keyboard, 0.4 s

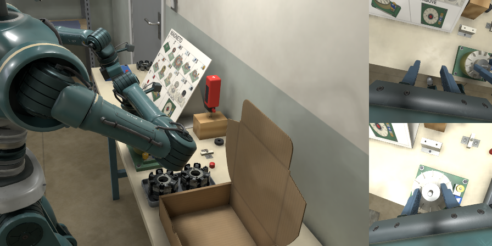R -97 631 1070, 27 91 32, 76 0 -65, 47. L -194 568 1229, 34 93 12, 33 0 -94, 47. Base. Camera 720, 1 49 87, 100 -3 0

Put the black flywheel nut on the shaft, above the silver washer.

R> d17 r20 w14 i1 q2
